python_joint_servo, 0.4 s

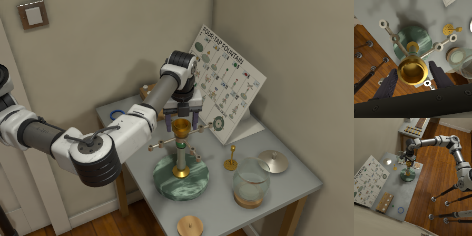R joints 71 97 -86 105 -82 92 -31, 706 -153 251, 0 0 -100, 91 -42 0, 67. Torso joints 670. Base. Camera 251 -874 1063, 38 63 -67, 85 -52 0
arm.servo_j([1.242, 1.690, -1.498, 1.833, -1.437, 1.609, -0.542])
arm.gripper.move(0.067)
torso.move(0.670)
base.move(0.000, 0.000, 0.000)

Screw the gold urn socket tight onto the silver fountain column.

arm.servo_j([1.239, 1.660, -1.474, 1.836, -1.463, 1.640, -1.451])
